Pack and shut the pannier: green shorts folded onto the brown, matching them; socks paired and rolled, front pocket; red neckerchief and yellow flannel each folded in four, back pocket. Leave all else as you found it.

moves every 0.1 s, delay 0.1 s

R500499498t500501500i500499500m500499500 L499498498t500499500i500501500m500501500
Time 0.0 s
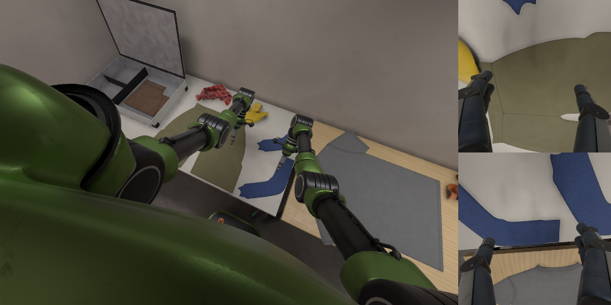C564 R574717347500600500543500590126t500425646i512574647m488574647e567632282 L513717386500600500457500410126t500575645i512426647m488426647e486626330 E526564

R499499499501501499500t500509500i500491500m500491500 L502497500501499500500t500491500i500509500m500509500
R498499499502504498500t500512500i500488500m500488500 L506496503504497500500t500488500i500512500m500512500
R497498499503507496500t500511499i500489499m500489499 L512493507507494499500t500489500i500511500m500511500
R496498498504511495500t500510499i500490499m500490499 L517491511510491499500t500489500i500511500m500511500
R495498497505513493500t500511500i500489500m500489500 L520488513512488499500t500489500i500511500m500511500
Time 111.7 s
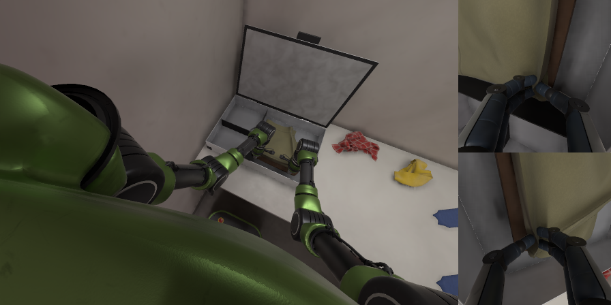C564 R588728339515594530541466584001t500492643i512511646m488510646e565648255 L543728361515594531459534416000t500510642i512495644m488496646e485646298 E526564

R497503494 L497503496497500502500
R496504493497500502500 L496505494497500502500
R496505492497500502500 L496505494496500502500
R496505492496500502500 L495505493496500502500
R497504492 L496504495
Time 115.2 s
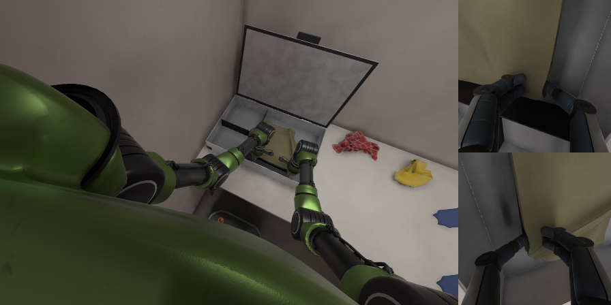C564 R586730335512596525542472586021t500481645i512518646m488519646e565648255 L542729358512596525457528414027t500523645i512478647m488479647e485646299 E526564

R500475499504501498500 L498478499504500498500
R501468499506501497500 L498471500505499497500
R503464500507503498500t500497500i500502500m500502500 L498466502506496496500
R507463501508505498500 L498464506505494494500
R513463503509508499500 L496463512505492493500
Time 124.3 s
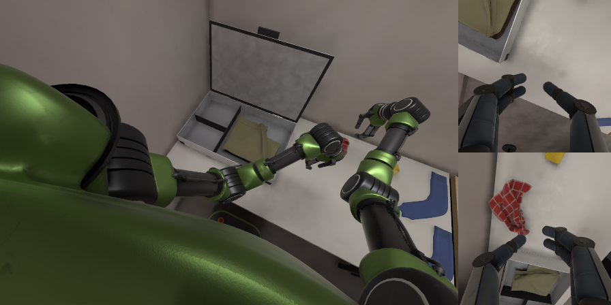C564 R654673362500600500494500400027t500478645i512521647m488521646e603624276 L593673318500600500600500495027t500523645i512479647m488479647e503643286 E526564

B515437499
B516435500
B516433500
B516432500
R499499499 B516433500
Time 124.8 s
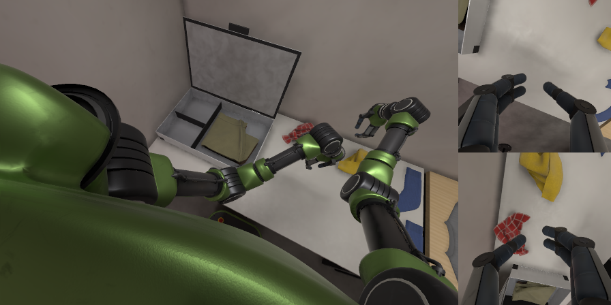C564 R654673362500600500494500400027t500478645i512521647m488521646e599624276 L593673318500600500600500495027t500523645i512479647m488479647e499643287 E526564

B516433500
B516433500
B516433500
B516434500
B516436499
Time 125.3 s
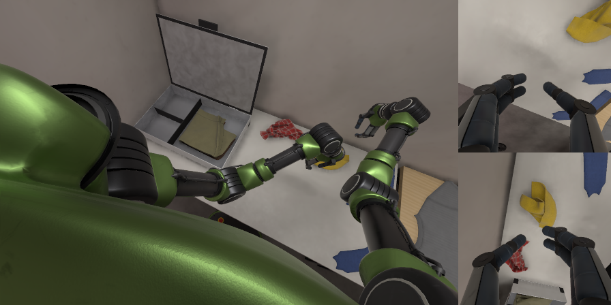C564 R654673362500600500494500400027t500478645i512521647m488521646e602624276 L593673318500600500600500495027t500523645i512479647m488479647e502643286 E526564

B515438499
B514440500
B514442500
B513446500
B512449500
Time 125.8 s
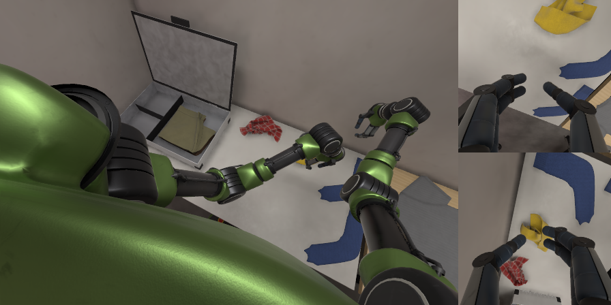C564 R653673363500600500494500400027t500478645i512521647m488521646e598624276 L593673318500600500600500495027t500523645i512479647m488479647e499643287 E526564

B511453500
B511456500
B510461500
B508465500
B507470500
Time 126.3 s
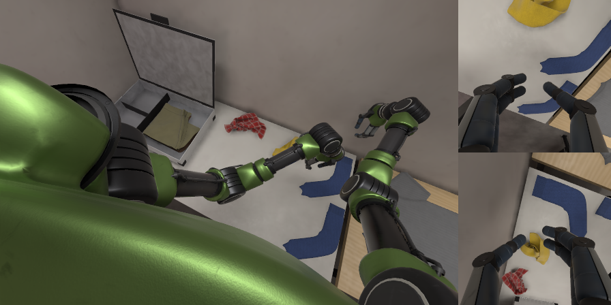C564 R653673363500600500494500400027t500478645i512521647m488521646e598624277 L593673318500600500600500495027t500523645i512479647m488479647e498643287 E526564

B506474500
B505479500
B504484500
B503490500
B502495500
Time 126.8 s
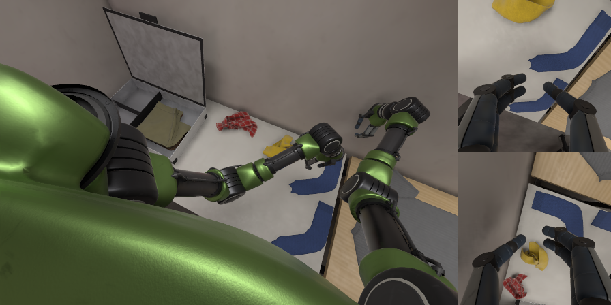C564 R653673363500600500494500400027t500478645i512521647m488521646e598624277 L593673318500600500600500495027t500523645i512479647m488479647e498643287 E526564

hold
hold
hold
hold
hold
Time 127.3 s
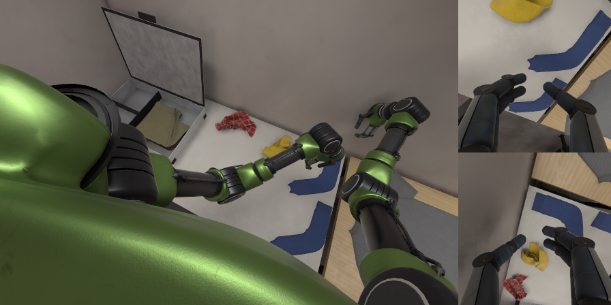C564 R654673362500600500494500400027t500478645i512521647m488521646e599624276 L593673318500600500600500495027t500523645i512479647m488479647e500643287 E526564

hold
hold
hold
hold
R498500499 L498501499
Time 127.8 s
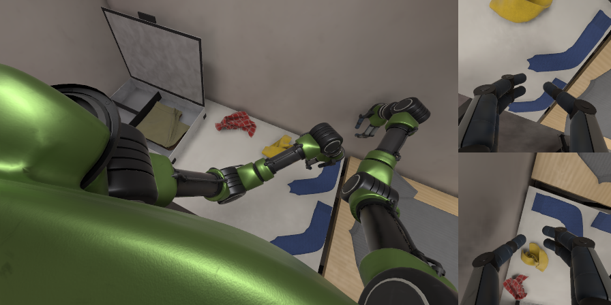C564 R654673362500600500494500400027t500478645i512521647m488521646e599624276 L593673318500600500600500495027t500523645i512479647m488479647e499643287 E526564

R499505499e501503502 L499505499e502505501
R499512499e501510502 L499512499e502512501
R499519499e501519502 L499519500e502520501
R499525499e501524502 L499525500e501525501
R498530499e501526501 L498531500e500528501
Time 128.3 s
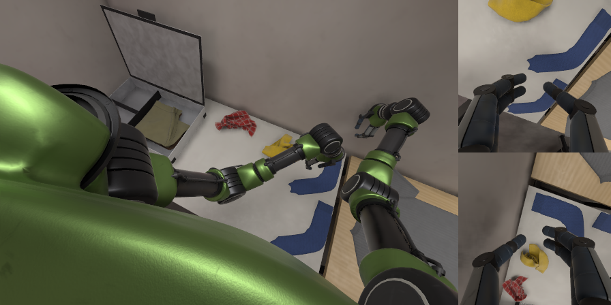C564 R654673362500600500494500400027t500478645i512521647m488521646e599625277 L593673318500600500600500495027t500523645i512479647m488479647e499644287 E526564

R498531499e501526501 L498532499e500528500
R498530499e501525501 L498530499e500527501
R498527499e501525502 L499528499e501526501
R498527499e501525502 L499527499e501526501
R498525500e501525502 L499526500e501526501
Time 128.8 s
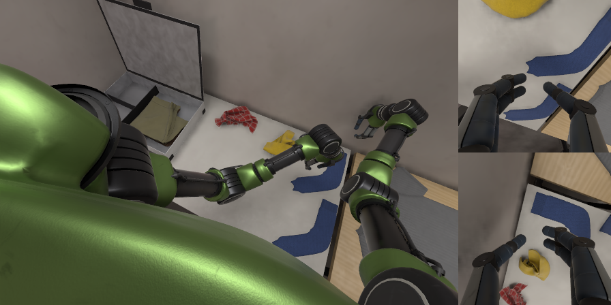C564 R654674362500600500494500400027t500478645i512521647m488521646e599624276 L593675318500600500600500495027t500523645i512479647m488479647e499643287 E526564

R499526500e501525502 L498526500e501526501
R499526500e501525502 L498526500e501527501
R499527499e501526502 L498527499e501527501
R498526499e501526501 L499527499e501527501
R498525499e501525501 L499526499e502526501
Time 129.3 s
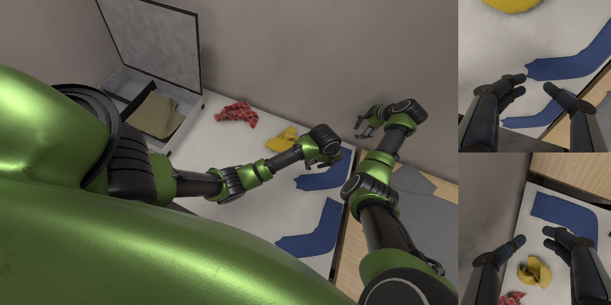C564 R654675362500600500494500400027t500478645i512521647m488521646e599626276 L593675318500600500600500495027t500523645i512479647m488479647e499644287 E526564

R498525499e501525502 L499526500e501526501
R499526499e501525502 L499526500e501526501
R499526499e501525502 L498526500e501527501
R499526500e501525502 L498526500e501527501
R499523500e501525502 L499524499e502527501
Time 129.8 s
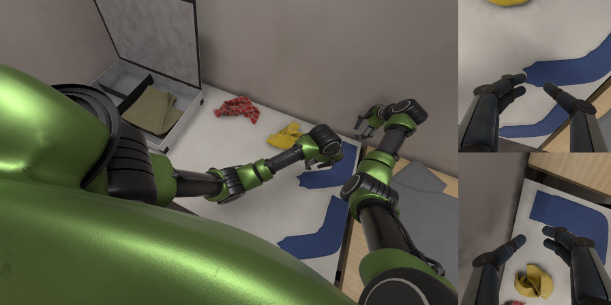C564 R654675362500600500494500400027t500478645i512521647m488521646e599626276 L593675318500600500600500495027t500523645i512479647m488479647e499644287 E526564

R498519500e501524502 L499519499e503525502
R498512499e501517502 L499512499e503518502
R498505499
hold
hold
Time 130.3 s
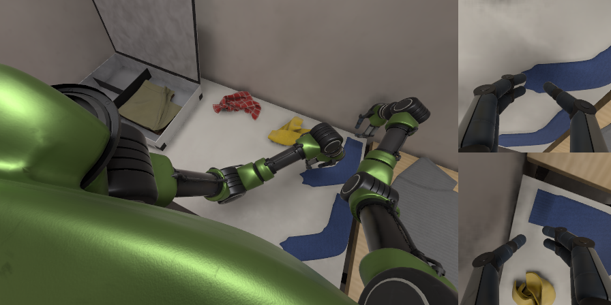C564 R654673362500600500494500400027t500478645i512521647m488521646e599624276 L593673318500600500600500495027t500523645i512479647m488479647e499643287 E526564

hold
R502503496 L501504497
R506507492500501500500 L504507494500499500500
R510513488500502500500 L507513490500498500500
R512518485500503500500 L509517488500497500500
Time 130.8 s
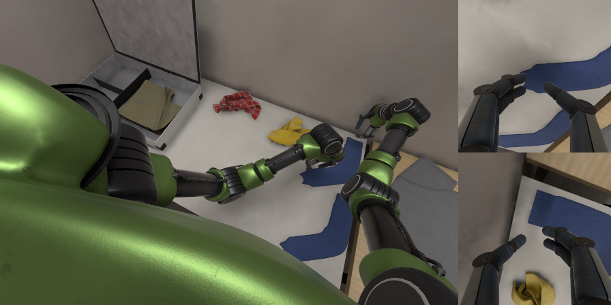C564 R655674361500600500494500400027t500478645i512521647m488521646e600625275 L594674317500600500600500495027t500522645i512479647m488479647e500643286 E526564

R512523484500503500500 L508523487500496500500
R510526485500503500500 L507526488500496500500
R506527489 L505527490
R504526492 L503526492
R502521495500501499500 L501522495
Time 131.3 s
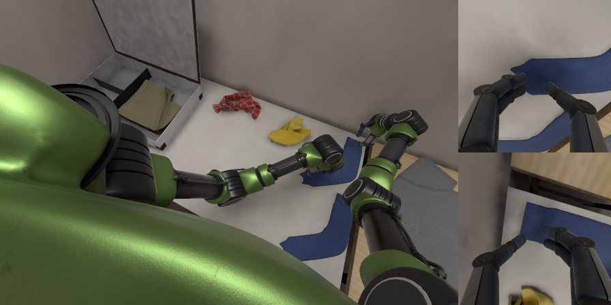C564 R659684356500600500490500400027t500478645i512521647m488521646e601626273 L598684313499600500600501500027t500522645i512479647m488479647e500643284 E526564

R500516496 L500517497
R499509498 L499510498
L499504499500500499500
hold
hold
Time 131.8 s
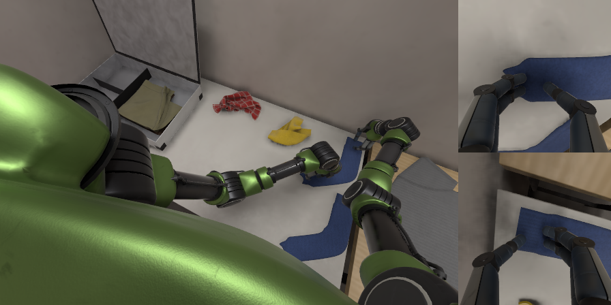C564 R660690355500600500489500401027t500478645i512521647m488521646e601627272 L598690312500600500600500500027t500522645i512479647m488479647e499644284 E526564

hold
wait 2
R499500499 L499500499
R499501499 L499501499
R499502499 L499502499
L499503500
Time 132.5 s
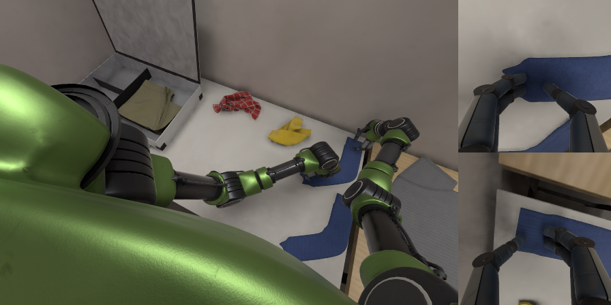C564 R660690355500600500489500401027t500478645i512521647m488521646e601627272 L598690312500600500600500500027t500522645i512479647m488479647e499644284 E526564

R498502500 L499503500
L499503500
R498502500 L499502500
R499501499 L499502500
R499502499 L499503500
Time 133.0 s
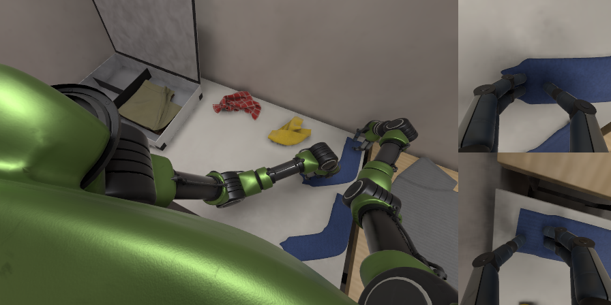C564 R660691355500600500489500401027t500478645i512521647m488521646e601626273 L598692312500600500600500500027t500522645i512479647m488479647e499644284 E526564

hold
hold
Rt500501500i500498500m500499500
Rt500505499i500496499m500496499
Rt500506498i500495499m500495499
Rt500505499
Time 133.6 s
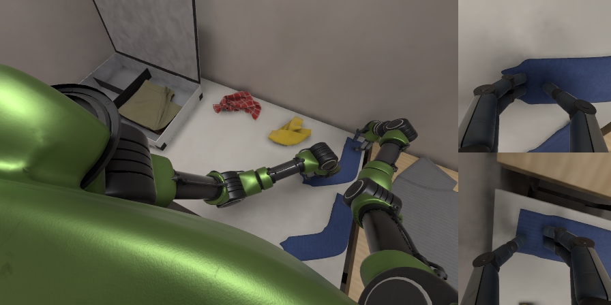C564 R660692355500600500489500401024t500479645i512519646m488520646e601626273 L599692312500600500600500500026t500522645i512479646m488479646e500644284 E526564

Rt500501500m500499500 Li500501500
Rt500506499i500495499m500495499 Lt500496500i500505500m500505500
R499501499t500514494i500488496m500488496 L498502499
Rt500523488i500481492m500481492 Lt500496500i500504500
Rt500519490i500483493m500484493 Lt500496500i500504500m500504500
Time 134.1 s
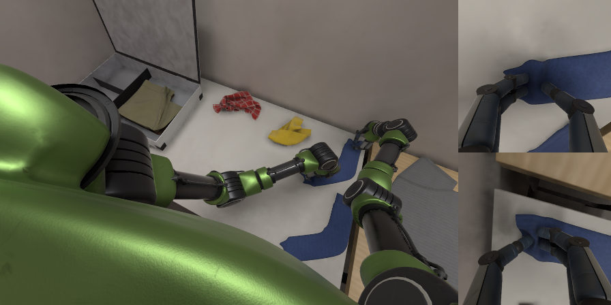C564 R660692355500600500489500401000t500494639i512507643m488508642e601626273 L599692312500600500600500500018t500519645i512483646m488483646e499644284 E526564

Rt500513494m500487495 Lt500496500i500504500m500504500
R498500500i500487495 Lt500496500i500504500m500504500
Rt500513493 Lt500496500i500504500m500504500
R498501500t500514493i500486494m500487495 Lt500496500i500504500m500504500
R499501499 Lt500496500i500504500
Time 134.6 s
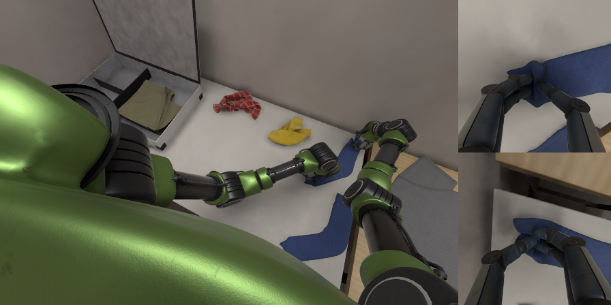C564 R660692355500600500489500401000t500495640i512506643m488507643e601626273 L599692312500600500600500500007t500513645i512489646m488489646e499644284 E526564

Lt500496500i500504500m500504500
R499502499t500515492i500485493m500486494 Lt500496501i500504501
Lt500496500i500504500m500504500
Lt500495500i500505500m500504501
R499501500 Lt500494500i500506500
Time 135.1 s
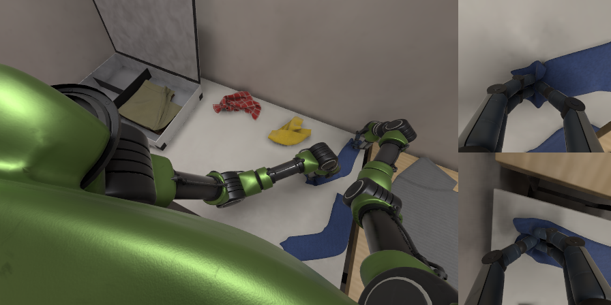C564 R660692355500600500489500401000t500495640i512506644m488506643e601626273 L599692312501600500600499500000t500509646i512493647m488493646e499644284 E526564

Lt500499500m500505500
Lt500497499i500503499m500502499
Rt500516492 L498503500t500487494i500510495m500510496
Lt500477487i500518490m500517491
L498502500t500470481i500524486m500523487
Rm500485493
Rt500516491i500484492 Li500523487
R499501499
L498502499
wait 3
R499496499 L498498500
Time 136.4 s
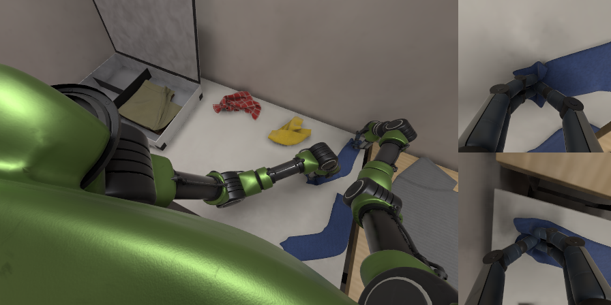C564 R660692355500600500489500401000t500496640i512507644m488507644e601626273 L599692312500600500600500500000t500507645i512496647m488496646e499644284 E526564

R498491499 L498493499
R498483498 L498485499
R498476498 L498478498
R497470496 L498473497
R497468495 L498470496
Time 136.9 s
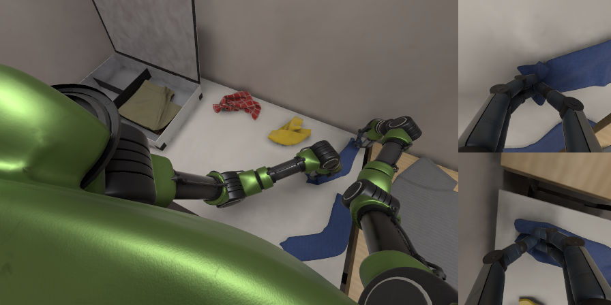C564 R660687355500600500489500401000t500496640i512507644m488507644e600627272 L598687311500600500600500500000t500507645i512496647m488496646e499644284 E526564

R497468495 L498469495500500501500
R497468495 L499469494
R497468493 L498469493
R497468491 L498469491
R497470490 L497471491
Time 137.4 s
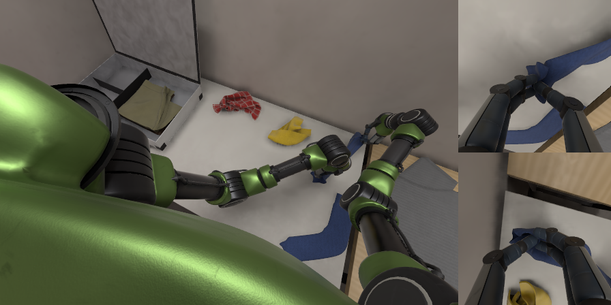C564 R659674352500600500489500401000t500496640i512507644m488507644e600629271 L598675309500600500600501500000t500507645i512496647m488496646e501643284 E526564

R497474490 L498474490
R498479492 L498479492
R499484494 L498484494
L498490496
hold
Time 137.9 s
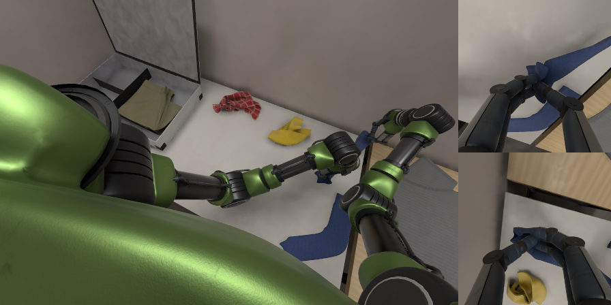C564 R659665349500600500489500401000t500496640i512507644m488507644e600629269 L598665306500600500600500500000t500507645i512496647m488496646e503642283 E526564

R498498499
hold
hold
hold
hold
hold
R499499500
hold
hold
hold
R499499499
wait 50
B498499500
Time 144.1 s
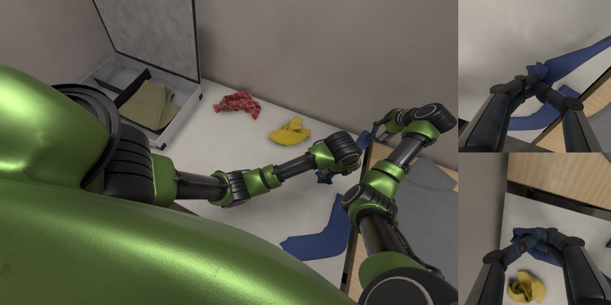C564 R659665349500600500489500401000t500496640i512507644m488507644e600629269 L598665306499600500600501500000t500507645i512496647m488496646e503642283 E526564

B491496500
B479491500
B467486499
B457482499
B449479499
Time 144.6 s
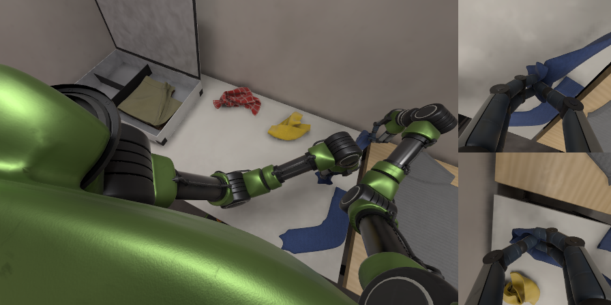C564 R659665348500600500489500401000t500496640i512507644m488507644e600630269 L597665305499600500600501500000t500507645i512496647m488496646e503642283 E526564

B443476499
B439474498
B438474498
B440474499
B444476499
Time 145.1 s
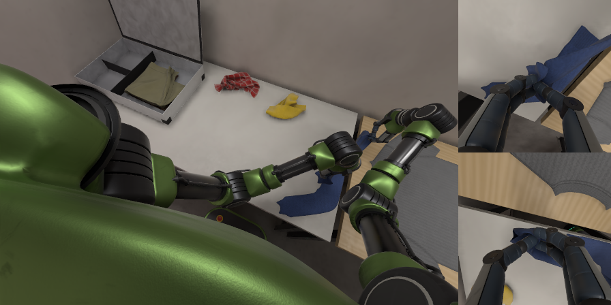C564 R659665349500600500489500401000t500496640i512507644m488507644e600629270 L598665306499600500600501500000t500507645i512496647m488496646e503642283 E526564

B449479499
B457482499
B467486499
B479491499
B490496500
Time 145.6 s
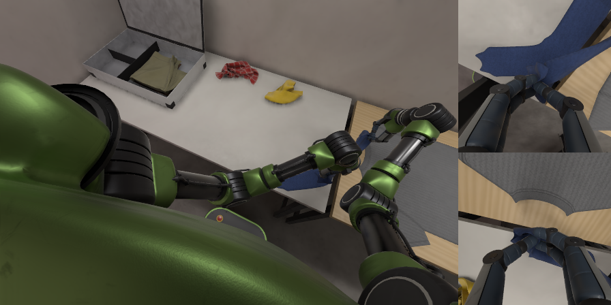C564 R659665350500600500489500401000t500496640i512507644m488507644e600629272 L598665307499600500600501500000t500507645i512496647m488496646e503642285 E526564

L499500502
R499500502
hold
hold
hold
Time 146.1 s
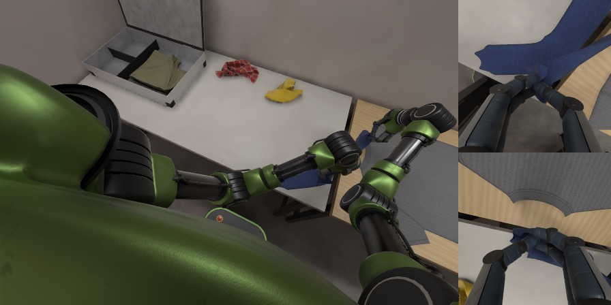C564 R659665349500600500489500401000t500496640i512507644m488507644e600629269 L598665306499600500600501500000t500507645i512496647m488496646e503641282 E526564

hold
hold
hold
hold
hold
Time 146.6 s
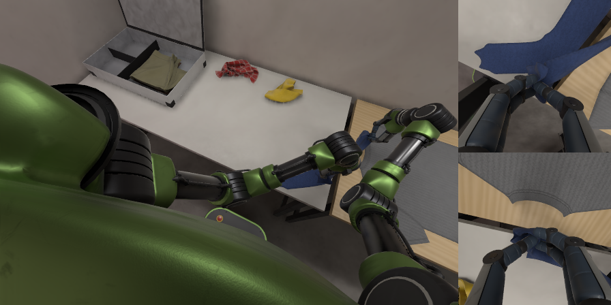C564 R659665349500600500489500401000t500496640i512507644m488507644e600629269 L598665306499600500600501500000t500507645i512496647m488496646e503641283 E526564

hold
hold
hold
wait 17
R495496497 L495497497500501500500
R491494494 L491494494500502500500
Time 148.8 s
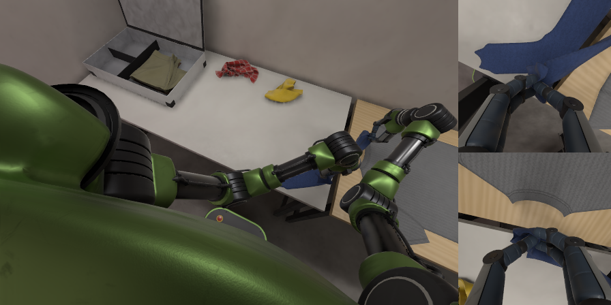C564 R659665349500600500489500401000t500496640i512507644m488507644e600629269 L598665306499600500600501500000t500507645i512496647m488496646e503641283 E526564

R485492491 L485492491500503500500
R481491489 L481491488500504499500
R477492488500499500500 L477492487500505499500
R475494487 L475494486500506500500
R474497487 L474497486500505500500
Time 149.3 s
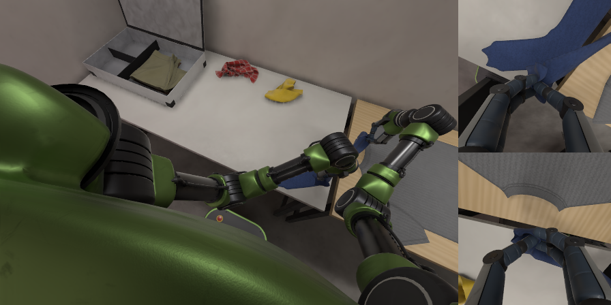C564 R653662345500600500490500401000t500496640i512507644m488507644e595634266 L591662302500600500600500495000t500507645i512496647m488496646e498645281 E526564

R474501487 L474501486500504500500
R473506487 L473506486
R474510488 L473511487
R476514493 L475515492
R479517499 L479517498500499501500
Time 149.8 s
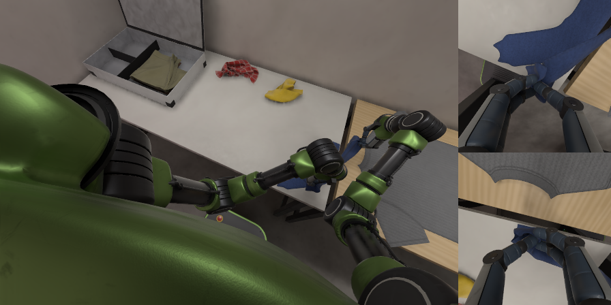C564 R643664340500600500490500401000t500496640i512507644m488507644e588641260 L581664297500600500600500490000t500507645i512496647m488496646e488649278 E526564

R482519505 L483520504500498501500
R486521510 L486521509500497500500
R488523512 L487524513500496500500
R489524514 L488524514500496500500
R489524514 L489525514500496500500
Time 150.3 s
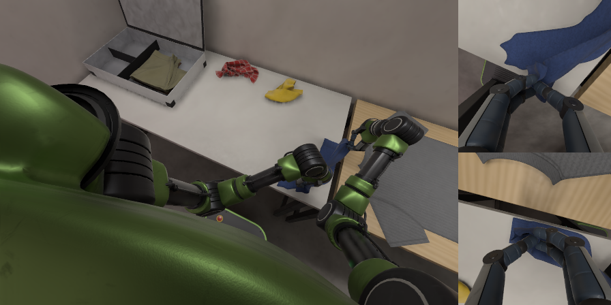C564 R637672343500600500490500400000t500496640i512507644m488507644e585642259 L575672299500600500600500493000t500507645i512496647m488496646e482651277 E526564

R489525515 L489525514500497500500
R489524514 L489525514500497500500
R489523514 L489524514500497500500
R490521512 L490522513
R491519511 L490520511500498500500
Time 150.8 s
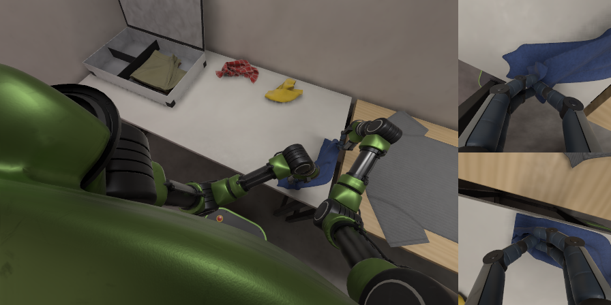C564 R632683349500600500490500400000t500496640i512507644m488507644e583642261 L571683305499600500600501499000t500507645i512496647m488496646e476653276 E526564

R493515508 L492515509
R494511506 L494511506
R496506504 L496506503500499499500
L498503501
hold
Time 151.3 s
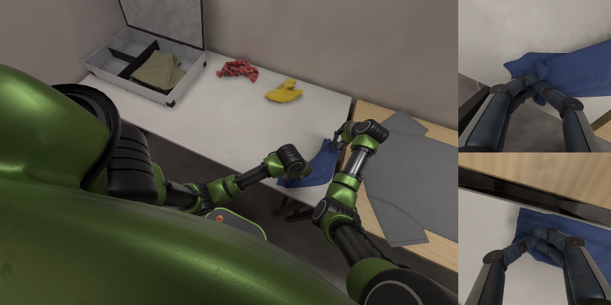C564 R630689352500600500490500400000t500496640i512507644m488507644e582642262 L569689308500600500600500500000t500507645i512496647m488496646e473653276 E526564

hold
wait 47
R499499499 L500500499
R499499498 L501500499
R499500496 L503500499501500500500
R499501495 L504500498
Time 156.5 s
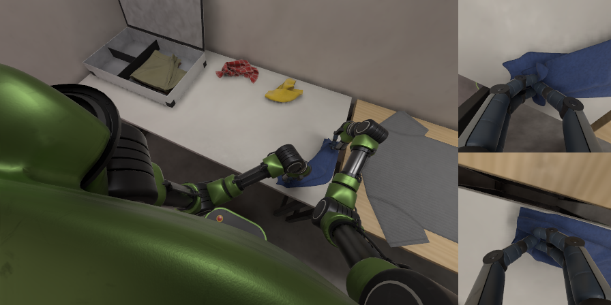C564 R630689352500600500490500400000t500496640i512507644m488507644e582642262 L569689308500600500600500501000t500507645i512496647m488497646e473653276 E526564

R499501495 L504501498
R499500495 L504501498
R499500496 L503501499
R499500497 L503500499
R499500498 L501500499
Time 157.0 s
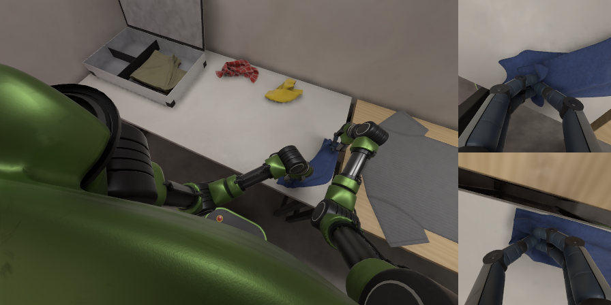C564 R630690350500600500490500400000t500496640i512507644m488507644e582643260 L571690308500600500600500501000t500507645i512496647m488496646e475653276 E526564

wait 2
Ri500484492 Lt500472483i500522488m500521489
Rt500508496i500491496m500492496 Lt500482489i500513492m500512493
Rt500493502i500505500m500506500 Lt500501497i500495498m500494498
Rt500482505i500515502m500515503 Lt500515500i500483500m500482500
Rt500479505i500517502m500517503 Lt500518501i500481501m500481501
